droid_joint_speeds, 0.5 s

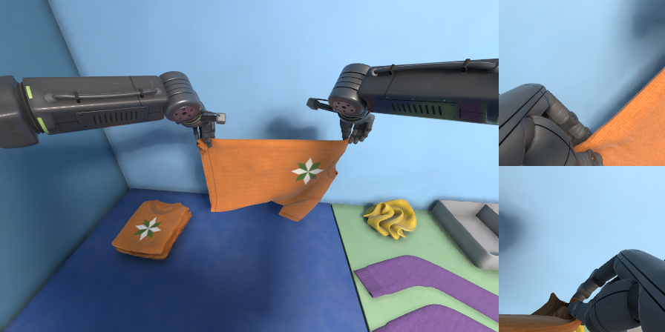R joints 129 25 -128 81 79 -72 87, 658 -213 1155, 15 -11 -98, 81 -55 19, 0, tips 15 41 102, 16 53 106, 2 40 104, -11 41 102, -23 42 92. L joints 124 36 -117 91 76 -55 61, 646 157 1140, 18 0 -98, -98 3 -18, 1, tips 14 -25 104, 18 -38 104, 3 -37 105, -10 -38 102, -23 -39 92. Torso joints 719. Base. Head 5 34. Camera 143 7 1408, 82 7 -57, 8 -100 0

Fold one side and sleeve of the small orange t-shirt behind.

[-0.10, -0.11, 0.04, -0.31, 0.01, 0.04, -0.16, 1.00, 0.000, 0.000, 0.000, 0.000, 0.000, 0.000, 0.000, 0.000, 0.000, 0.000, 0.000, 0.000, 0.000, 0.000, 0.000, -0.09, -0.18, 0.06, -0.47, 0.17, 0.06, -0.32, 1.00, 0.000, 0.000, 0.000, 0.000, 0.000, 0.000, 0.000, 0.000, 0.000, 0.000, 0.000, 0.000, 0.000, 0.000, 0.000, 0.002, 0.000, 0.000, 0.000, 0.00, 0.00]
